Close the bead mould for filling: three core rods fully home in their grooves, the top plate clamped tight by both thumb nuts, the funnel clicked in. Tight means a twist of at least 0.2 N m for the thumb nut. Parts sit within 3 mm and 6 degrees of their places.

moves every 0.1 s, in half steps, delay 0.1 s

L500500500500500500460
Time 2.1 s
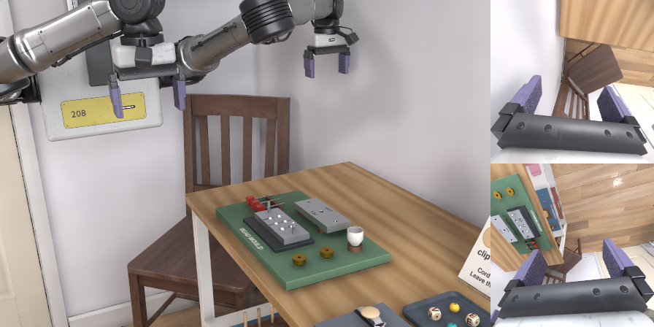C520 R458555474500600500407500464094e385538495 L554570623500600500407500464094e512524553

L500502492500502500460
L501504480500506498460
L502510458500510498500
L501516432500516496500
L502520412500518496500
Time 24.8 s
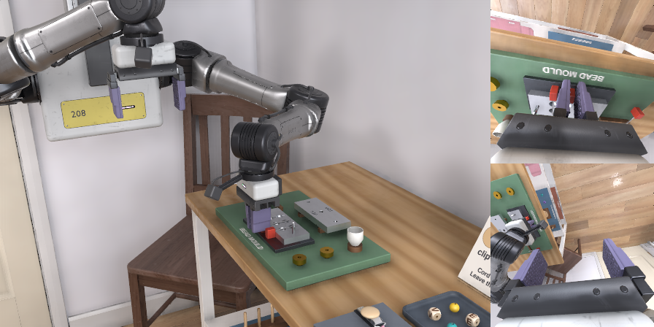C520 R458555474500600500407500464094e385538495 L502624498500600500461500592011e534581573

hold
hold
hold
L502500500500500500510
L502500500500500500507
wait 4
L500498500
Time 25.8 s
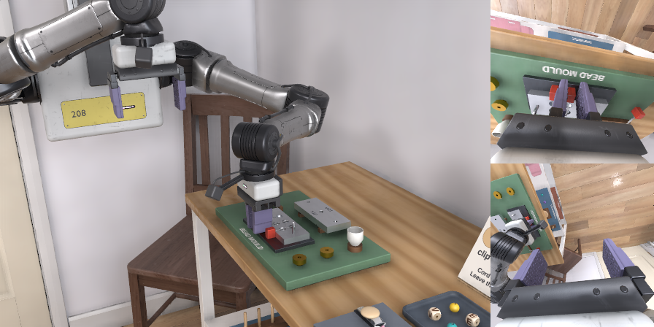C520 R458555474500600500407500464094e385538495 L502624498500600500461500592018e534581573

hold
hold
hold
L500490500
L498478502
L497460514
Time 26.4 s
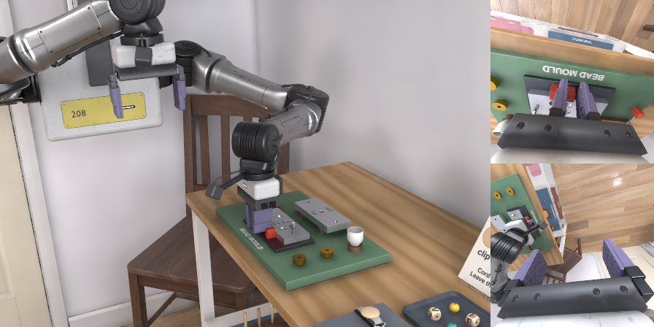C520 R458555474500600500407500464094e385538495 L502623498500600500461500592018e534581573

L495452530
L491464554e526478535
L486484575e531488552
L483498593
L481502601
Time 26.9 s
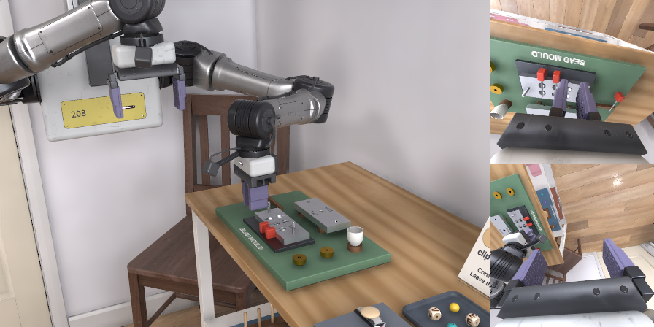C520 R458555474500600500407500464094e385538495 L500614508500600499461501592018e539577580

L481502603
L481502599
L484512585
L489522566
L492528538
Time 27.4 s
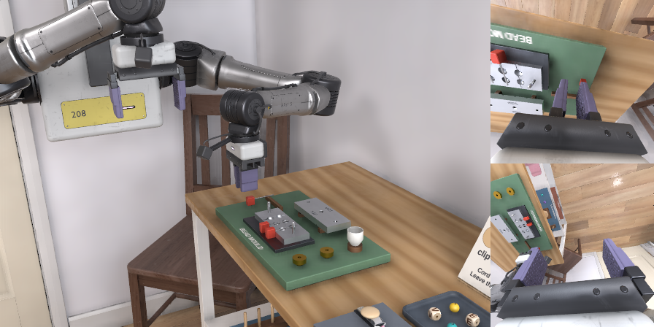C520 R458555474500600500407500464094e385538495 L496615532500600499461501592018e545577597

L497526514
L500518500
L500508500
hold
hold
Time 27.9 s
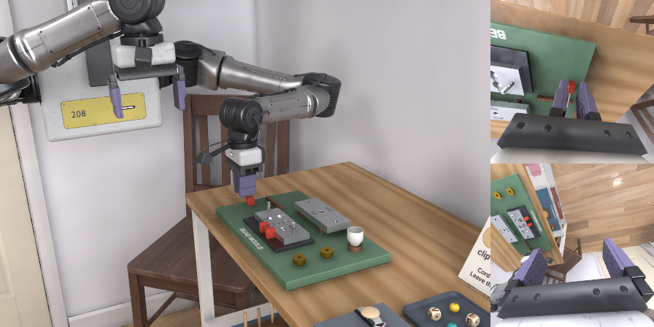C520 R458555474500600500407500464094e385538495 L495620537500600500461500592018e546579601

hold
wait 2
L500508500500502500500
L500516500
L500524500500502500500
L500524498
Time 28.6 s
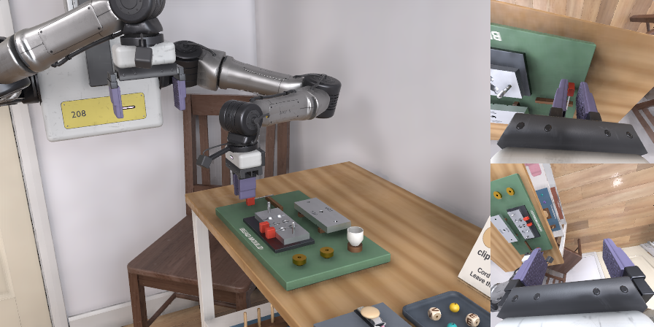C520 R458555474500600500407500464094e385538495 L495622537500600500462500592018e546579601

L500518498
L500510500
hold
L500502500
L500500500500500500482
hold
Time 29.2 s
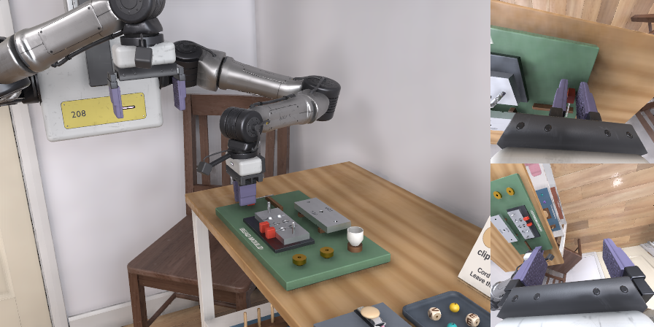C520 R458555474500600500407500464094e385538495 L495626537500600500462500593018e546581601

L500500500
hold
hold
hold
hold
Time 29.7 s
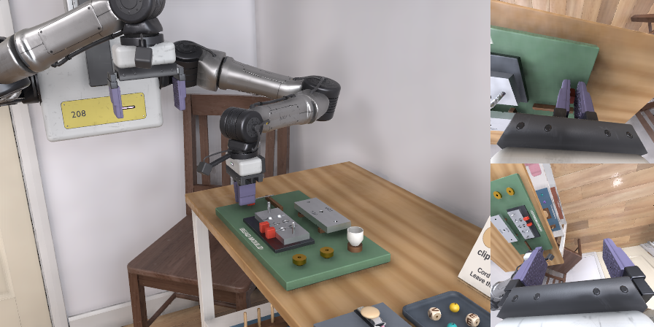C520 R458555474500600500407500464094e385538495 L495626537500600500462500593011e546581601

hold
L500488500
L500474500
L502450496
L503438488
L504446462
L507468434
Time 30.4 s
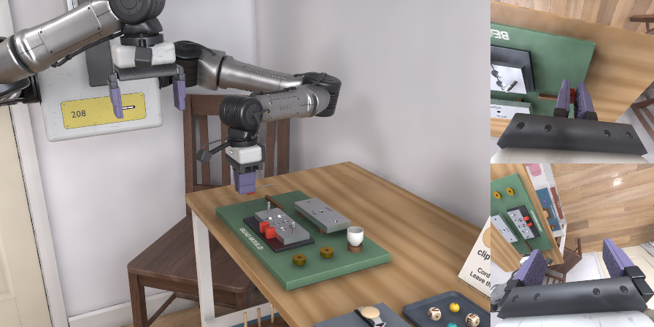C520 R458555474500600500407500464094e385538495 L495617536500600500462500593011e546578600

L509486408e479494431
L511496396500498500500
L511500398
L511506408
L508524430
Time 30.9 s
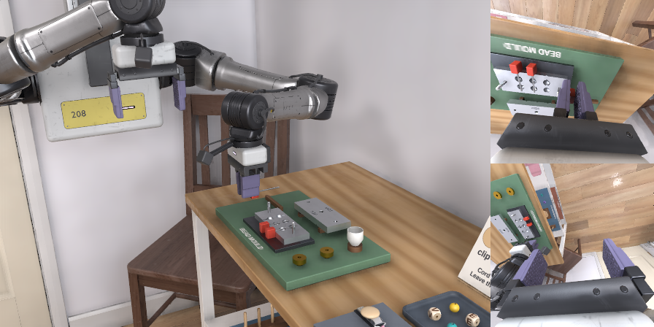C520 R458555474500600500407500464094e385538495 L498613514499600501461499592011e540577583

L504542456498498498500
L503546480
L502536494
L502520500
L500510500
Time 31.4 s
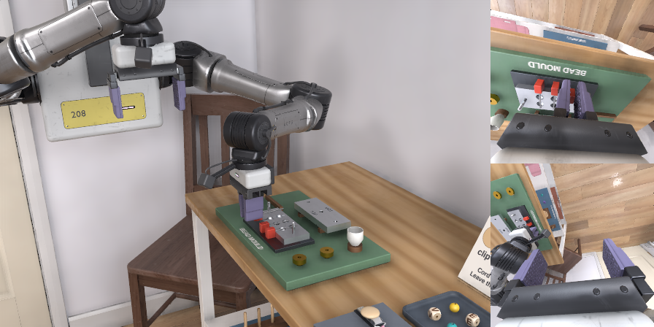C520 R458555474500600500407500464094e385538495 L499621504500600500461500592011e536580576

hold
hold
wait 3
L500504500
L500506500
L502508500
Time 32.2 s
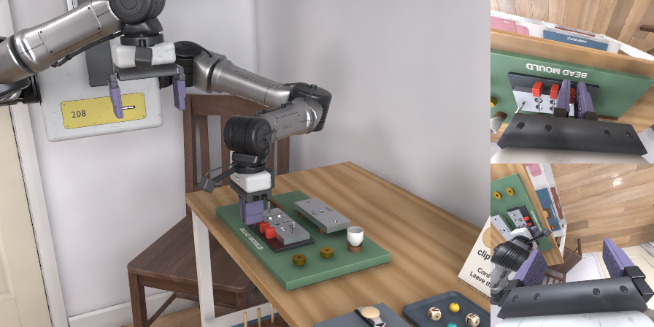C520 R458555474500600500407500464094e385538495 L499622504500600500460500592011e536581576

L502506500
L502504502
L504502502
hold
L504500502
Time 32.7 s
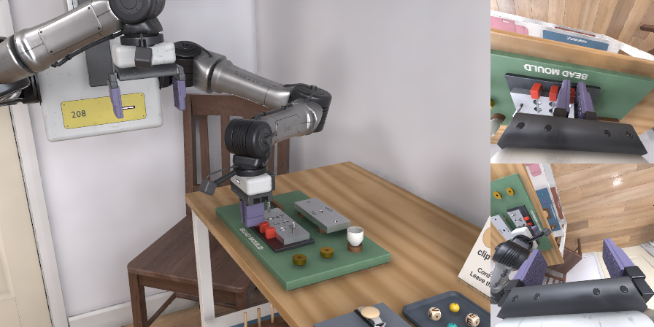C520 R458555474500600500407500464094e385538495 L499624504500600500461500592011e536581577

hold
L504502502
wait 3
L502502500500500500510
L502500500500500500507
hold
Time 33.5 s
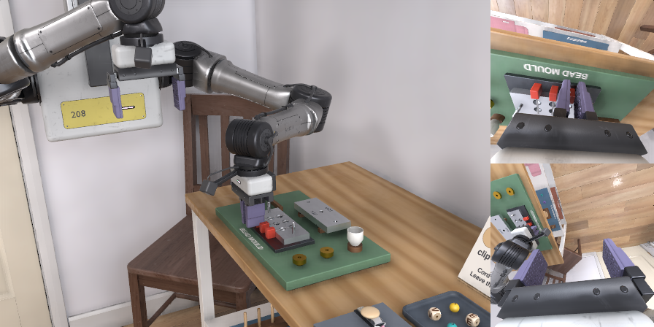C520 R458555474500600500407500464094e385538495 L499624504500600500461500592011e536581577

hold
hold
L500500500
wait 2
L500486500
L502472500500500500540
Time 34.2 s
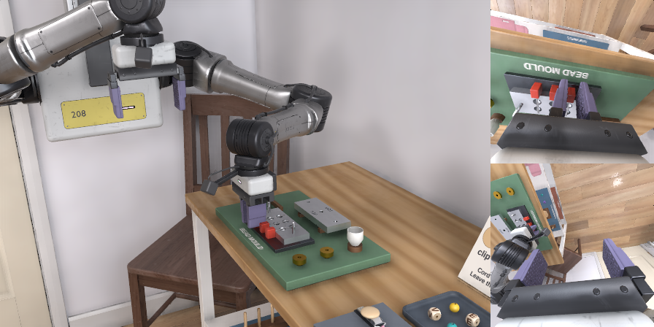C520 R458555474500600500407500464094e385538495 L500624504500600500461500592018e536581577

L508460502500496500540
L516460505500488500540
L528470507500472500540
L538482508500456500540
L546492508500442500500e513492523
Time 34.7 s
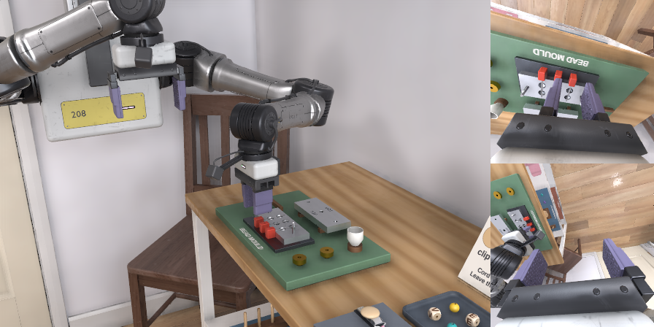C520 R458555474500600500407500464094e385538495 L503615505500600500452500588039e538578579

L548498510502436500500e513492523
L548500510500434500500
L548500510500434500500
L546500510500434500500
L548500510500432500500
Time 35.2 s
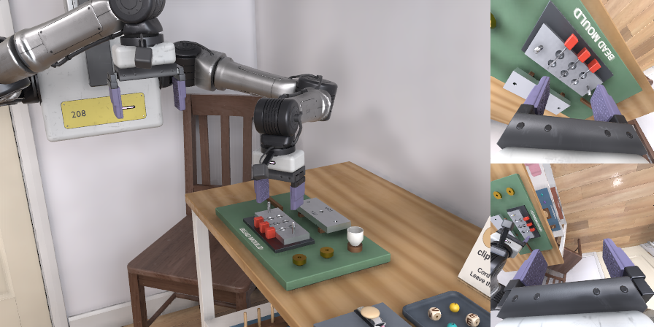C520 R458555474500600500407500464094e385538495 L515614508500600500413500550070e541577584

L548502510500432500500
L548500510500434500500
L548500510500434500500
L546500508500436500500
L546504508500444500500
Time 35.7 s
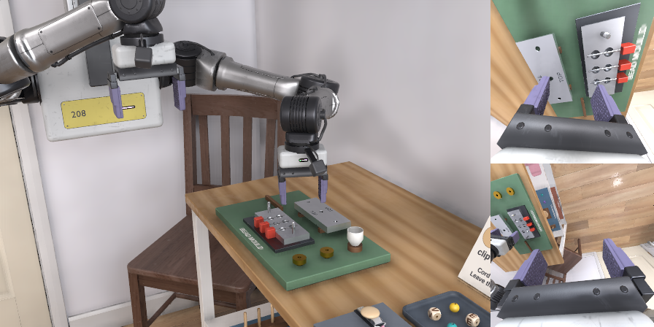C520 R458555474500600500407500464094e385538495 L527614510500600500400500492070e543577590

L542510508500458500500e507492516
L530518507500476500500e505496514
L514522503500490500500e501504510
L504518502e498512502
L500508500e500502502
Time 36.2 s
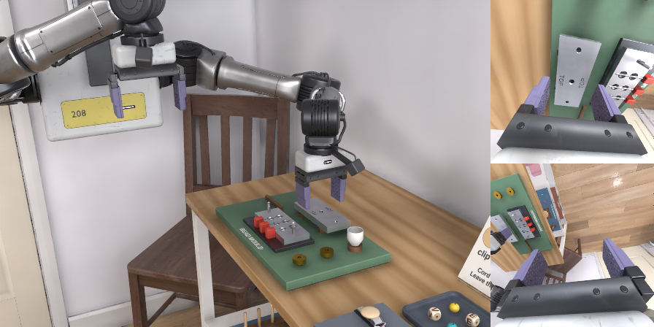C520 R458555474500600500407500464094e385538495 L535618512500600500408500461070e544577593

hold
hold
hold
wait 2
L500504500
L500510500
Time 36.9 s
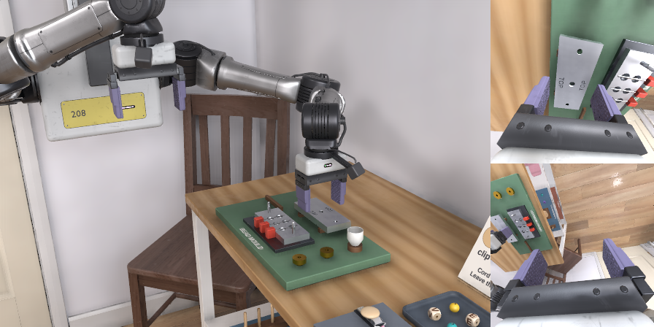C520 R458555474500600500407500464094e385538495 L535619512500600500408500461070e544578593

L500518500
L500522500
L500518500
L500512500
hold
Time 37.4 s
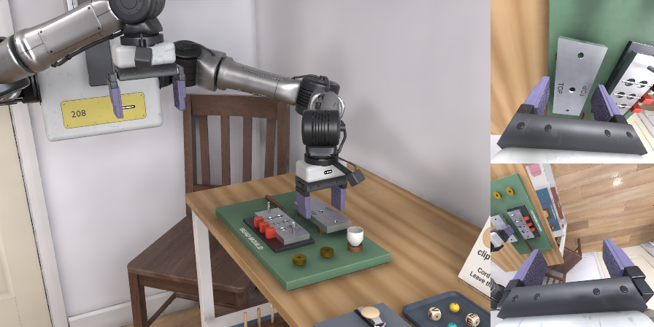C520 R458555474500600500407500464094e385538495 L535622512500600500408500461070e544579593

hold
L500500500500500500475
hold
hold
hold
hold
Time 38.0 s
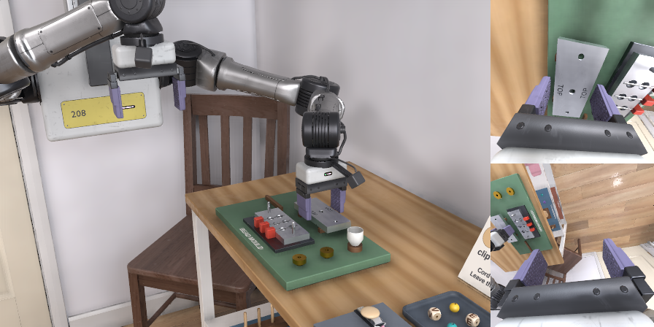C520 R458555474500600500407500464094e385538495 L536623512500600500408500461063e544579593

hold
hold
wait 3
L500488500
L498474500
L490454496
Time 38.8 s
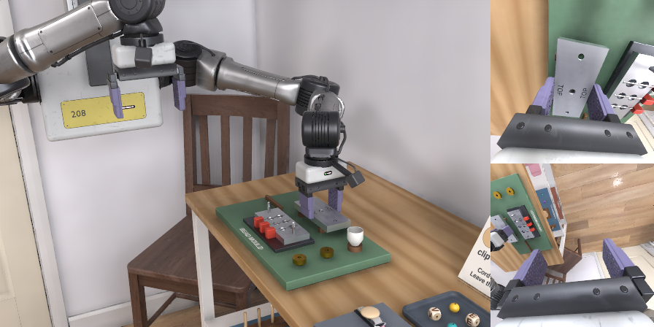C520 R458555474500600500407500464094e385538495 L535622512500600500408500461056e544579593

L479442489
L453454478
L431478469
L418496466500500500500
L422500466
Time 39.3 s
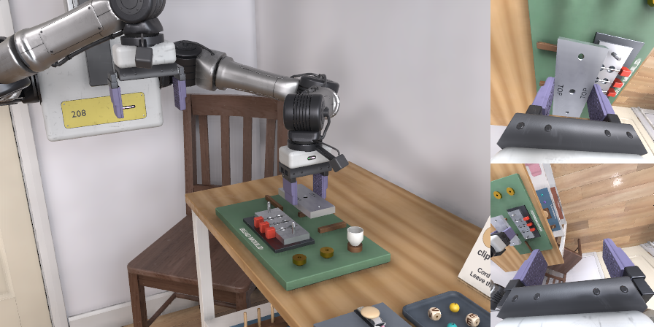C520 R458555474500600500407500464094e385538495 L525613507500600500408500461056e542577588

L441498475
L465498484
L484498493
hold
hold
